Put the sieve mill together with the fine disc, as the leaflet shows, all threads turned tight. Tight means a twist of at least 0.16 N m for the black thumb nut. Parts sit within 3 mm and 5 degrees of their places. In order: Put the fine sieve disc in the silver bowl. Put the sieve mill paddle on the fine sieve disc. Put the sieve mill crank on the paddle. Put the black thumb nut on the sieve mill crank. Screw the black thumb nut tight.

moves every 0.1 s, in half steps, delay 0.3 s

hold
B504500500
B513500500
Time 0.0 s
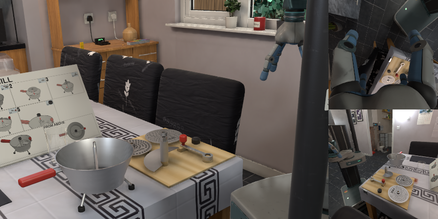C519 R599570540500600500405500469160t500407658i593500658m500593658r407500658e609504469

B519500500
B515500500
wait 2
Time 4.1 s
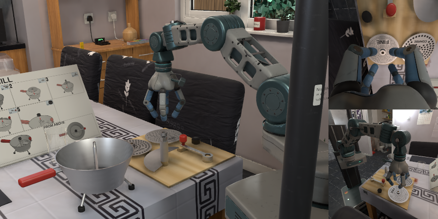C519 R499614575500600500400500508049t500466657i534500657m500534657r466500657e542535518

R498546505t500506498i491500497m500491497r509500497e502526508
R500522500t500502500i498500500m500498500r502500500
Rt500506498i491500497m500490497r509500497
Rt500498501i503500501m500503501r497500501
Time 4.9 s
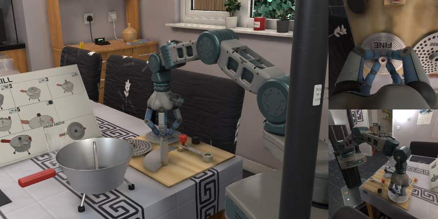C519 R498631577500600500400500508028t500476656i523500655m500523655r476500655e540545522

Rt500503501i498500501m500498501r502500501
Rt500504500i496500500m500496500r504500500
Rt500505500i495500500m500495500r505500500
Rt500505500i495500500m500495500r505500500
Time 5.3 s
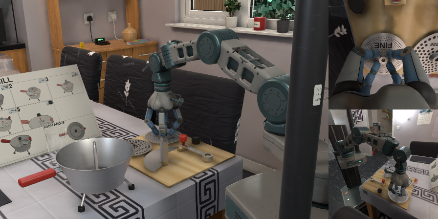C519 R498631577500600500400500508032t500474657i526500657m500526657r475500657e540545522

Rt500505500i495500500m500495500r505500500
Ri495500500m500500499r501500500
Rt500508496i488500494m500488494r512500494
Rt500515491i477500486m500476486r524500486
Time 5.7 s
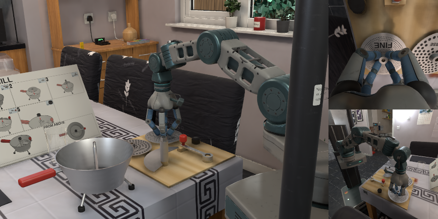C519 R498631577500600500400500508023t500479658i521500657m500521658r479500657e540545522

Rt500518489i473500482m500471483r528500482
R500496500t500514492i478500487m500477487r523500487
R500482500t500513493
R500462500
R500434500
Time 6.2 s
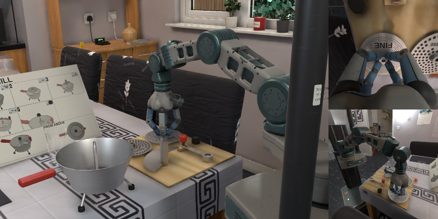C519 R498631577500600500400500508017t500483656i518500657m500519657r482500657e540545522

R499410498t500514492i477500486m500476486r524500486
R495396489t500516491i474500484m500473484r527500484
R489392479t500518490i472500482m500470481r529500481
R480396461t500519489i470500480m500469480r531500480
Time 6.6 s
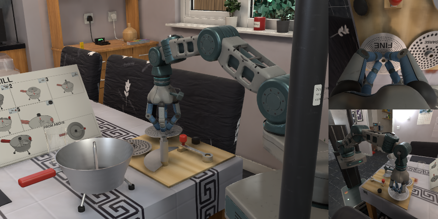C519 R498623577500600500400500508017t500483656i518500657m500519657r482500657e541542521

R474406444
R464424424
R456444412
R452466403
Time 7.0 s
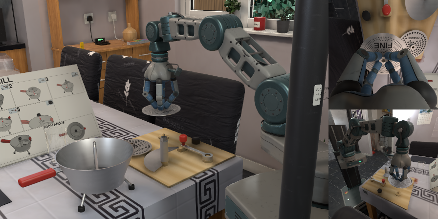C519 R496601573500600500400500508017t500483656i518500657m500519657r482500657e541533516

R452482399
R450492395
R450496395
R450498395
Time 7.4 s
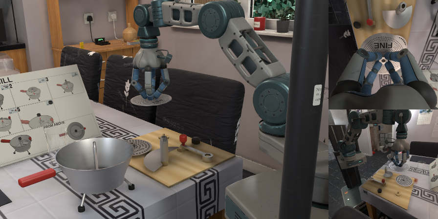C519 R487589555500600500400500508017t500483656i518500657m500519657r482500657e539523505

R450498395
R451500397
R451500397
R449498398e479500461
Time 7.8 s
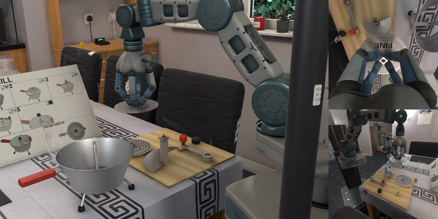C519 R476588533500600500400500508017t500483656i518500657m500519657r482500657e537518494

R451498397
R452500399
R454502402
R461504417
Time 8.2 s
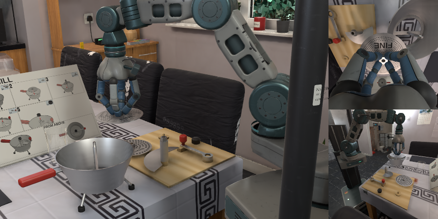C519 R465588511500600500400500508017t500483656i518500657m500519657r482500657e532516484

R470508439
R481512462t500518490i470501480m499469480r531501480
R489514479
R497508490
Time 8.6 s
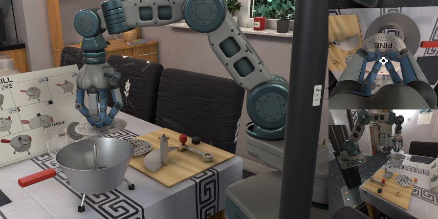C519 R456588490501600500400501508017t500483656i518500657m500519657r482500657e526517476

hold
hold
hold
Ri470501480m499469480r531501480
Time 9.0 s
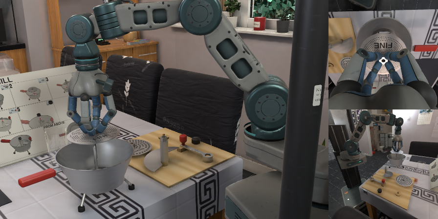C519 R453591485500600500400500508017t500483656i518500657m500519657r482500657e523518474

R500502500i470501480m499469480r531501480
R499510498i470501480m499469480r531501480
R500522496i470501480m499469480r531501480
R501528497i470501480m499469480r531501480
R500528500i470501480m499469480r531501480
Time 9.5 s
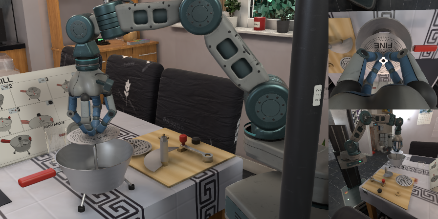C519 R453591485500600500400500508017t500483656i518500657m500519657r482500657e523517474

R500530500i470501480m499469480r531501480
R500534500i470501480m499469480r531501480
R502544499i470502480m499469480r531502480
R500558500i470502480m499469480r531502480
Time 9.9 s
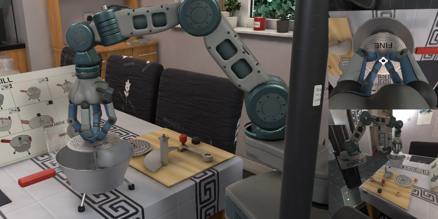C519 R453596484500600500400500508017t500483656i518500657m500519657r482500657e523518474

R500568500501498502500i470502480m499469480r531502480
R500570500i470502480m499469480r531502480
R500566500i470502480m499469480r531502480
R500558500i470502480m499469480r531502480
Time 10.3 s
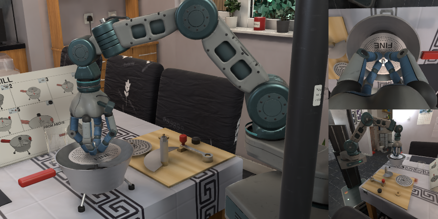C519 R453606484501600500400501508017t500483656i518500657m500519657r482500657e521521474

R500542500i470502480m499469480r531502480
R500524500t500517491i470502480m499469480r531502480
Ri470502480m499469480r531502480
R500502500i470502480m499469480r531502480
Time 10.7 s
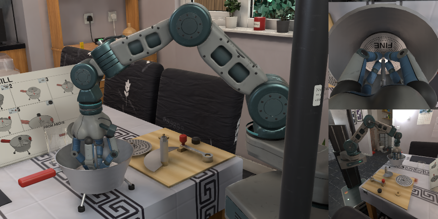C519 R453621484500600500400500507017t500483656i518500657m500519657r482500657e517525475

Ri470502480m499469480r531502480
Ri470502480m499469480r531502480
Ri470502480m499469480r531502480
Rt500509495i484501491m499483491r517501491
R500502500t500499500i499500500m500500499r499500500
Rt500498500i502500500m500502500r498500500
Rt500496500i504500500m500504500r496500500
R501490502t500490500i511500500m500510500r490500500
R503472501t500482500i519500500m500517500r482500500
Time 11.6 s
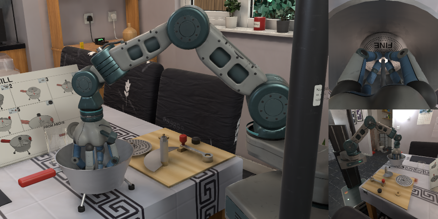C519 R453624484500600500400500507018t500482656i518500657m500519657r481500657e516526475

R502444499t500486501i515500500m500513500r486500500
R500416500t500493500i508500500r492500500
R502396504t500499500
R510388506
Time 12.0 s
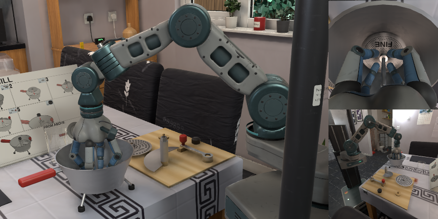C519 R453620484500600500400500507044t500468657i531500657m500531657r468500657e517525475

R529400523
R556428546
R579458565e571478531
R590482574
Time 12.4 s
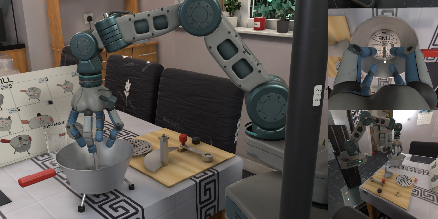C519 R454598485499600500400499507052t500464657i536500657m500536657r464500657e523518474

R592496577
R591502575
R593508574
R591514575
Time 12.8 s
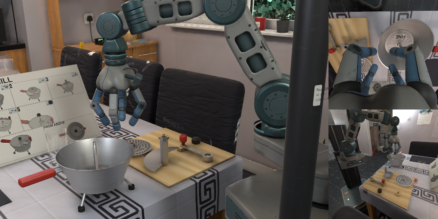C519 R471590499499600501400499507052t500464657i536500657m500536657r464500657e538513479

R583526568
R568540556
R545546536
R522540518
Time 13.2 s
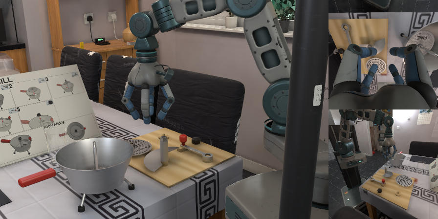C519 R488592513499600500400499507052t500464657i536500657m500536657r464500657e553510484

R508526507
R501512502
hold
hold
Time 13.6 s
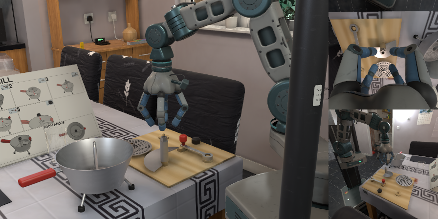C519 R499602521500600500400500507052t500464657i536500657m500536657r464500657e558510488

hold
R500518500t500504500i496500500m500496500r505500500
R500540500
R500560500500498500500i496500500r504500500
